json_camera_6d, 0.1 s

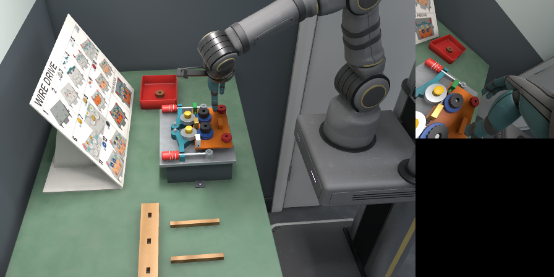R 23 -99 1029, 0 76 65, 15 -64 75, 61, tips 12 3 104, 20 76 105, 5 76 106. Base. Camera 1583, 0 -76 -66
{"arm": {"position": [0.023, -0.099, 1.029], "rotation": [-0.989, -0.099, 0.114, 0.151, -0.643, 0.751], "gripper": 0.061, "thumb": [0.012, 0.003, 0.104], "index": [0.020, 0.076, 0.105], "middle": [0.005, 0.076, 0.106]}, "base": [0.000, 0.000, 0.000]}

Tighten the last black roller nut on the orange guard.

{"arm": {"position": [0.046, -0.105, 1.017], "rotation": [-0.872, 0.320, -0.371, -0.490, -0.574, 0.656], "gripper": 0.061, "thumb": [0.012, 0.002, 0.104], "index": [0.020, 0.076, 0.106], "middle": [0.005, 0.076, 0.105]}, "base": [0.000, 0.000, 0.000]}
